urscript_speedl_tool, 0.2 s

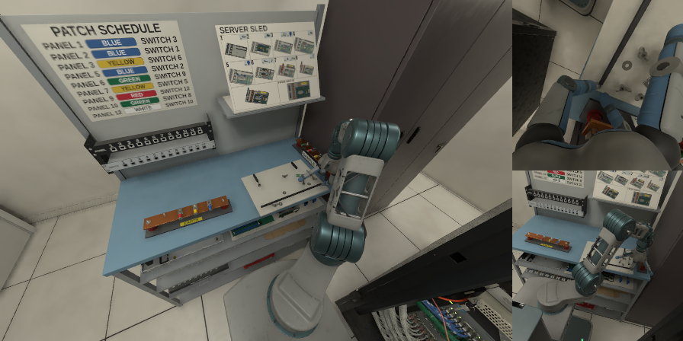R 340 634 574, 0 100 0, -8 0 100, 14, tips 0 -16 157, 124 0 138, 0 17 157, -124 0 138. Base. Camera 675, 0 70 71, 100 0 0

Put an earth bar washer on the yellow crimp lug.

speedl(in_tool([-0.002, 0.001, 0.048, 0.00, 0.00, 0.00]), a=5)
rq_move(232)
set_thumb([0.000, 0.000, 0.000])
set_index([0.000, 0.000, 0.000])
set_middle([0.000, 0.000, 0.000])
set_ring([0.000, 0.000, 0.000])
set_base([0.000, 0.000, 0.00])
